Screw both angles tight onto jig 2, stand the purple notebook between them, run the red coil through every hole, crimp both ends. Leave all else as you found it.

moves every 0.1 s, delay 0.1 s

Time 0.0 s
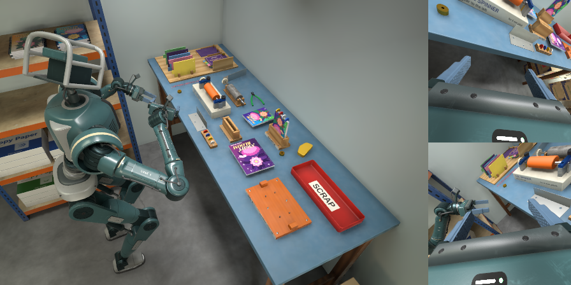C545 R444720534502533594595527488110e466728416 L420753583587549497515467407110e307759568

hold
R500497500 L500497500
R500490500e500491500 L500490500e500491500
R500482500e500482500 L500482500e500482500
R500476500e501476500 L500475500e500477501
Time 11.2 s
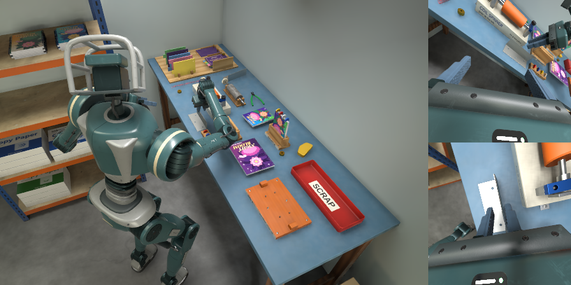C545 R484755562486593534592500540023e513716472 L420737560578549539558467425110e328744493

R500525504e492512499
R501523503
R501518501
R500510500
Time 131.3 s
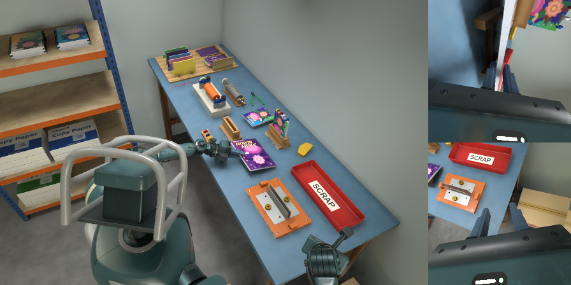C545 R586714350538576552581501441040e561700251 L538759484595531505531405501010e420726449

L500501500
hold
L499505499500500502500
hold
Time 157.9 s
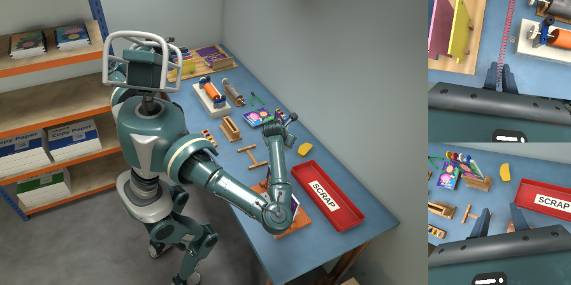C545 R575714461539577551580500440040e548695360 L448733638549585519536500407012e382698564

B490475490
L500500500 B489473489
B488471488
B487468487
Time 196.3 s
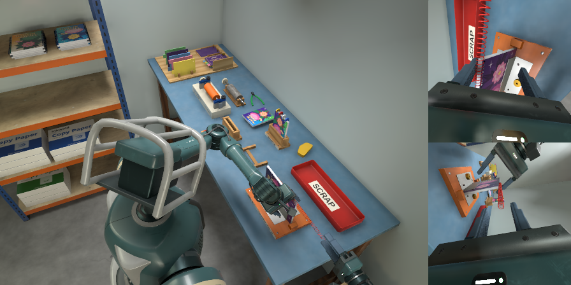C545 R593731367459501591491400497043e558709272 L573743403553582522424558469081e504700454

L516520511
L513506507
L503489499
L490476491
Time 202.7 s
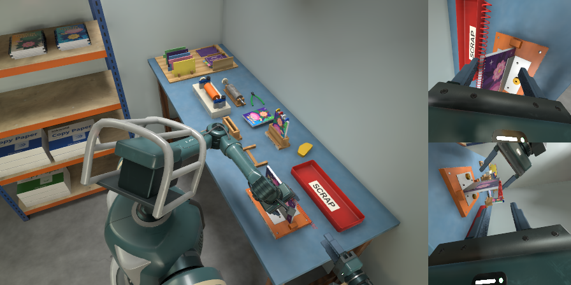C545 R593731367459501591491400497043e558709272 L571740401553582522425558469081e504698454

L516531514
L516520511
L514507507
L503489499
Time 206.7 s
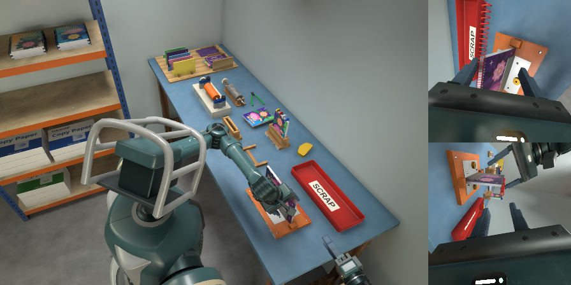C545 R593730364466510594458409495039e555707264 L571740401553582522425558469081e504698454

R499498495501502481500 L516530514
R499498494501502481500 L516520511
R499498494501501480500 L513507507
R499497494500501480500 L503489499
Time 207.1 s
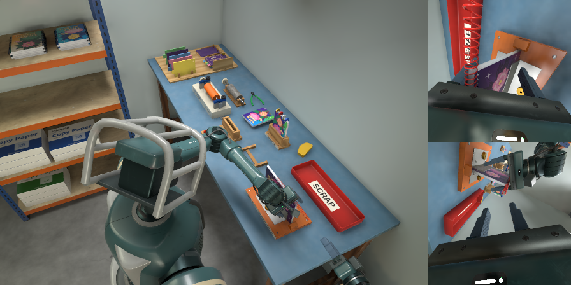C545 R593729362473517595434425495039e552705259 L578750406553582522424557469080e504701454

R499498495499501481500 L490476491
R499497495499500481500 L483470486
R500497495499499480500 L483472487
R500497495499499480500 L484483489
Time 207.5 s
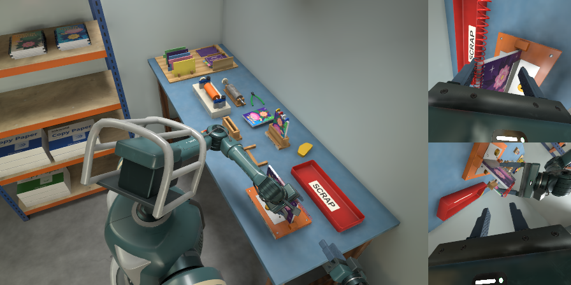C545 R592728360479525595415447495039e550703255 L574740402553582522424558469080e505697454

R500498494499500481500 L487495493
R499498494498499481500 L498512501
R499498494498499481500 L510525510
R500497495497498481500 L516532514
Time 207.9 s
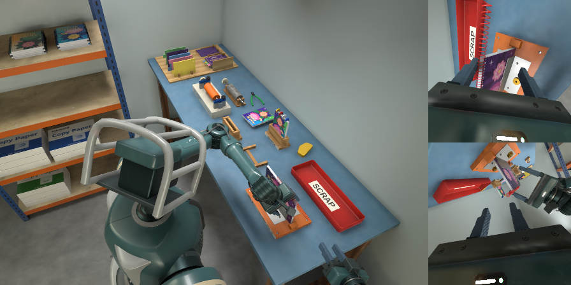C545 R592727357486532594404474495039e548700251 L571740401553582522425558469081e504698454

R500498494497498481500 L516531514
R499497495497498481500 L516520511
R499497494497497481500 L513507507
R499497494496497481500 L503489499
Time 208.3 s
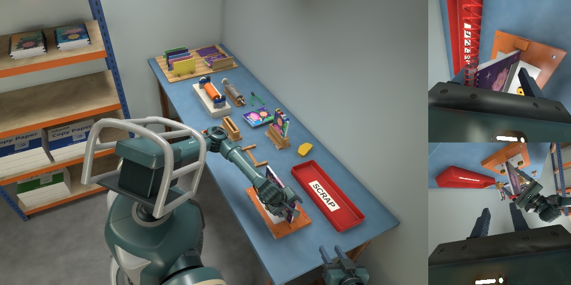C545 R592726355493539592400501492039e545698248 L578750406553582522424557469080e504701454

R499498494496497481500 L491476491
R499498494496496481500 L484470487
R500497494495496482500 L483472487
R500497494495496482500 L483483489
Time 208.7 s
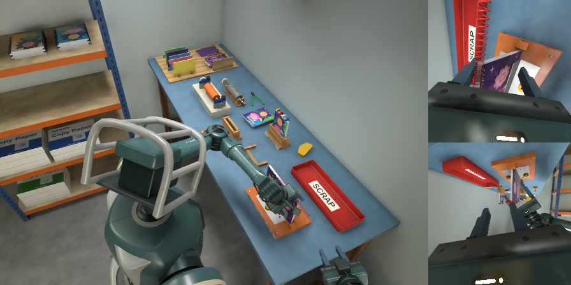C545 R592725352500545589405528486039e543696245 L574740403553582522424558469080e505697454

R499497495495496482500 L486496493
R500498494494496482500 L498512502
R499498494494495482500 L511524510
R499498494494494482500 L516532514
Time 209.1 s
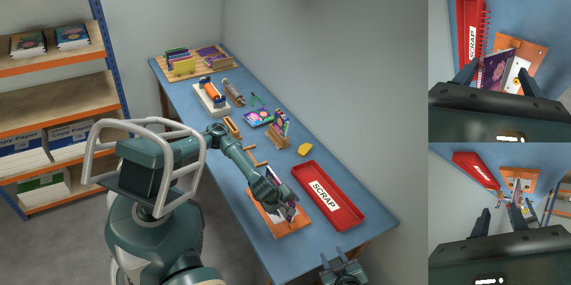C545 R592724350507551586417550477039e541694243 L571740401553582522425558469081e504698454

R500497494493494482500 L516531514
R500497494493494483500 L516520511
R499497494493494483500 L513507507
R499497494493494483500 L503489499
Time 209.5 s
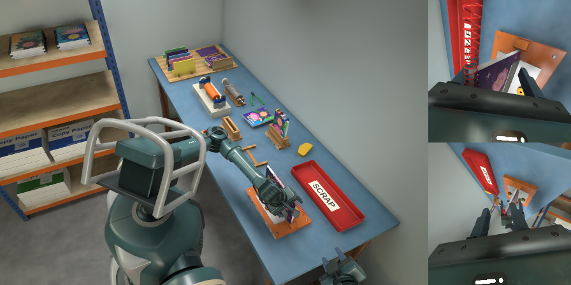C545 R592722347513556581435567464039e540692241 L578750406553582522424557469080e504701454

R499497494492494483500 L491476491
R499497494492494484500 L484470487
R500497493491493484500 L483472487
R500498493491493484500 L483483489
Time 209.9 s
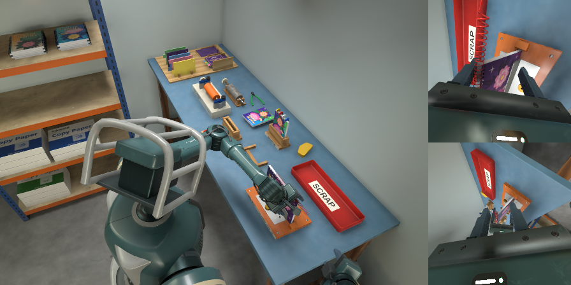C545 R591721344520561576456575451039e538690240 L574740403553582522424558469080e505697454

R499497494491493484500 L487496493
R499497494491493485500 L498512502
R499497494490492485500 L510524510
R500498494490492485500 L516532514
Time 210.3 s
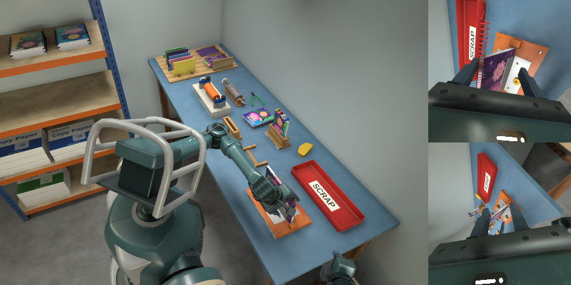C545 R591720342527566570480575437039e537689239 L571740401553582522425558469081e504698454

R500497494490492485500 L517531514
R500497493490492486500 L516520511
R499497493489492486500 L513506507
R499497494489491486500 L503489499
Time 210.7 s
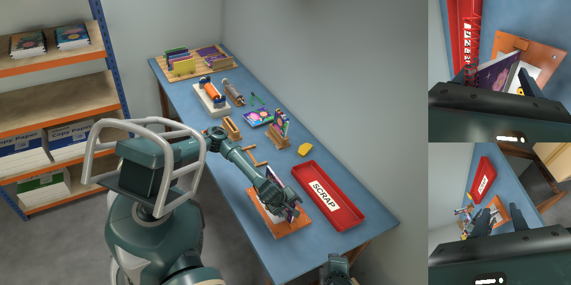C545 R591718339533569564504567426039e536688238 L578750406553582522424557469080e504701454

R499497494488491487500 L490476491
R499497493488491487500 L483470486
R499497493488491487500 L483472487
R500497493488491488500 L484483489
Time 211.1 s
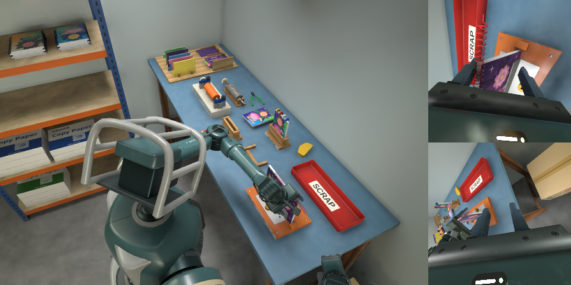C545 R591717336539572557526550418039e536688238 L574740402553582522424558469080e505696454

R499497494488491488500 L487496493
R499497494487491489500 L498512502
R499497493487491489500 L510524510
R500497494487490489500e501496499 L516532514
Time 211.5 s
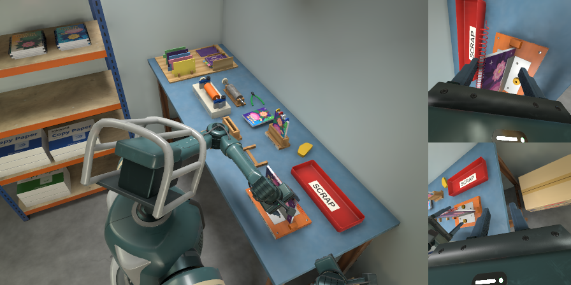C545 R590716333545575549544528415039e536687238 L571740401553582522425558469081e504698454

R500497493487490490500e501495500 L517531514
R499497493487491491500 L516520511
R499498494488492492500 L513507507
R500498497493495495500 L503489499
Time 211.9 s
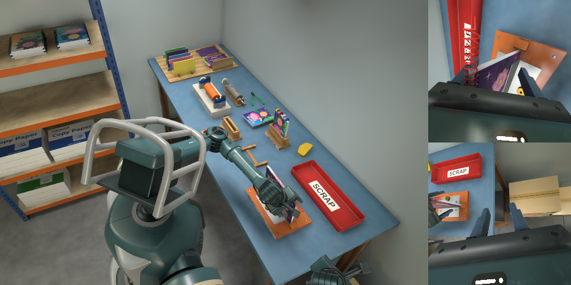C545 R590714330550577541559505419039e537686238 L578750406553582522424557469080e504701454

R500499499 L490476491
L483470487
R500500500500500500500 L483472487
R500500500 L484483489
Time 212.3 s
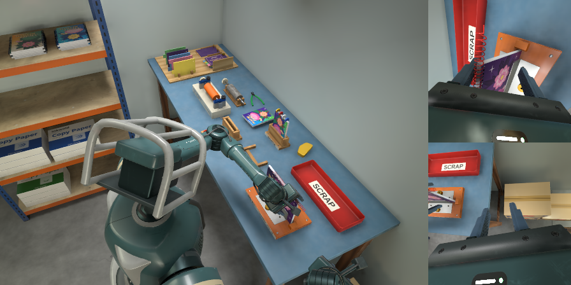C545 R590714330551577539561500421039e537686239 L574740403553582522424558469080e505697454

L487495493
L498512502
L510525510
L516532514
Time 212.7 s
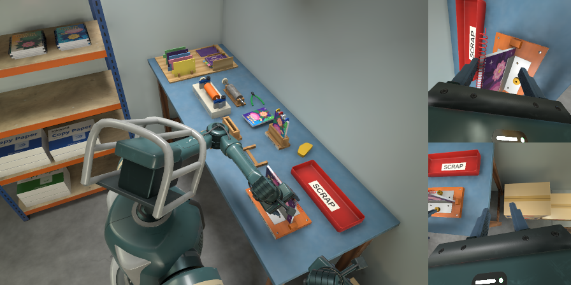C545 R590714330551577539561500421039e537686238 L571740401553582522425558469081e504698454

L517531514
L516520511
L513507507
L503489499
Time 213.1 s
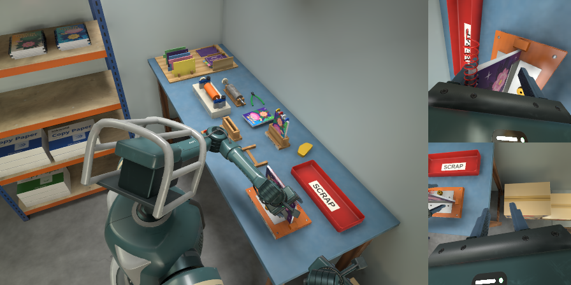C545 R590714330551577539561500421039e537686238 L578750406553582522424557469080e504701454

L492478492
L490482492
hold
hold
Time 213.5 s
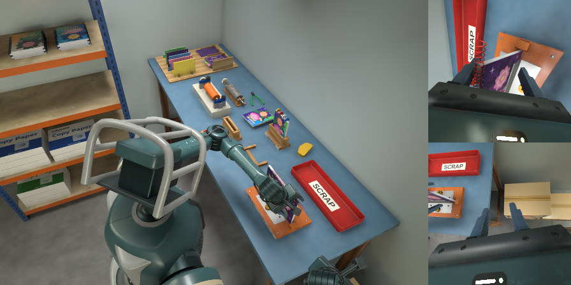C545 R590714330551577539561500421039e537686238 L576743404553582522424558469080e504698454

hold
hold
L494490494
L488481489
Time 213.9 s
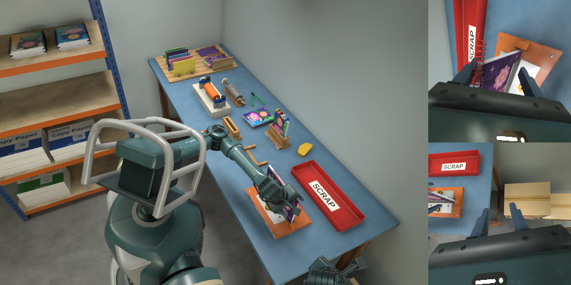C545 R590714330551577539561500421039e537686238 L576743404553582522424557469080e504698454

L485483488
L487496493
L497510501
L508520507
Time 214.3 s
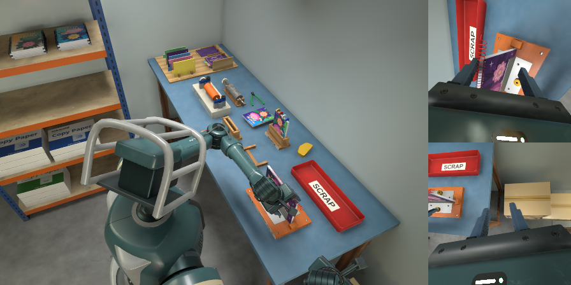C545 R590714330551577539561500421039e537686238 L571738400553582522425558469081e505697454

L513526511
L513525511
L513517509
L512506506
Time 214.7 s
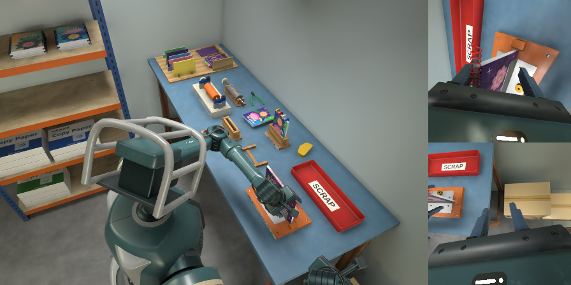C545 R590714330551577539561500421039e537686238 L576747404553582522424557469081e504701454

L504492500
L493481493
L487476489
L486476489
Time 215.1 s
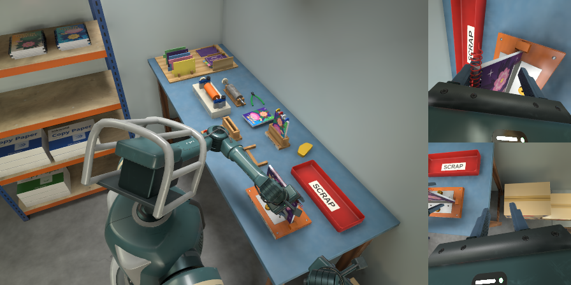C545 R590714330551577539561500421039e537686238 L576743403553582522424557469080e505698454

L486485491
L487496494
L497510501
L508520507
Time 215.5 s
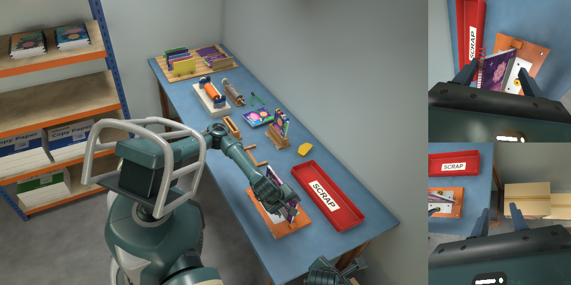C545 R590714330551577539561500421039e537686238 L571738400553582522425558469081e505697454

L513527511
L513526511
L514517509
L512506506
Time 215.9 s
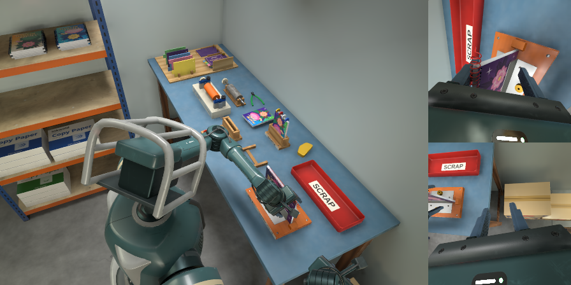C545 R590714330551577539561500421039e537686238 L576747404553582522424557469081e504701454

L503492500
L493481493
L487475489
L486476489
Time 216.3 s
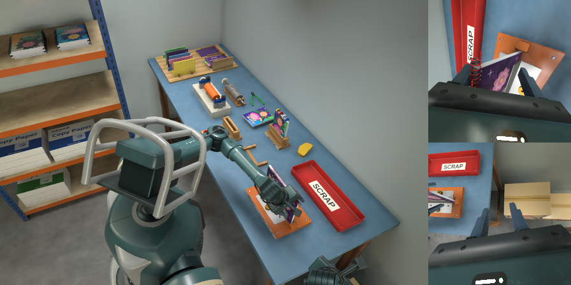C545 R590714330551577539561500421039e537686238 L576743403553582522424557469080e505698454

L486486491
L487497494
L497510501
L508520508
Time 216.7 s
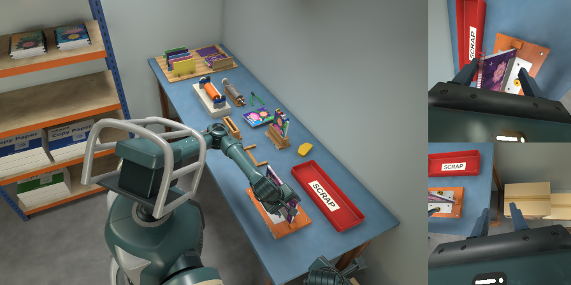C545 R590714330551577539561500421039e537686238 L571738400553582522425558469081e505697454

L513526511
L513526511
L514517509
L512506507
